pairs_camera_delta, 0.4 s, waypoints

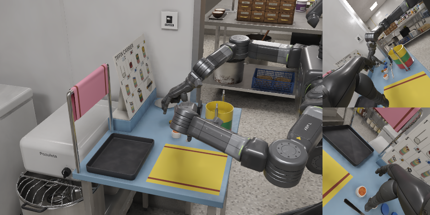R 69 16 1505, 0 89 45, -99 -5 10, 91, tips 15 -5 125, 24 100 126, 6 100 125, -10 40 66, -21 39 60. L 104 59 1242, 6 55 84, -10 84 -54, 96, tips 15 12 123, 21 -106 124, 4 -106 125, -13 -107 122, -28 -104 102. Base. Camera 1642, 0 -89 -45

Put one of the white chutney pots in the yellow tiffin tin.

R: position x=-1 y=+24 z=+12 rotation rx=+0.0 ry=+0.0 rz=+0.1 grip=-16 thumb thumb_x=+0 thumb_y=+9 thumb_z=+0 index index_x=+0 index_y=-8 index_z=-1 middle middle_x=+0 middle_y=-9 middle_z=+0 ring ring_x=+0 ring_y=+0 ring_z=+0 little little_x=+0 little_y=+0 little_z=+0 | L: position x=+0 y=+0 z=+0 | base forward=+0 left=+0 turn_left=+0.0
